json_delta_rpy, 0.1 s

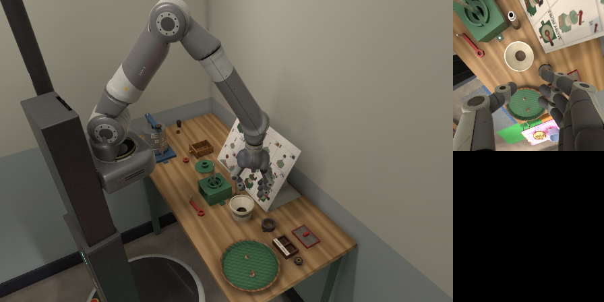R 410 -304 1006, 0 1 -100, 72 -69 -1, 44, tips 0 -35 176, 30 33 178, 0 32 178, -30 33 178. Camera -253 -948 1863, 52 61 -60, 76 -65 -1

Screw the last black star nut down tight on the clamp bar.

{"arm": {"position": {"x": 0.0, "y": -24.0, "z": -3.2}, "rotation": {"roll": -0.2, "pitch": 0.1, "yaw": 0.7}}}
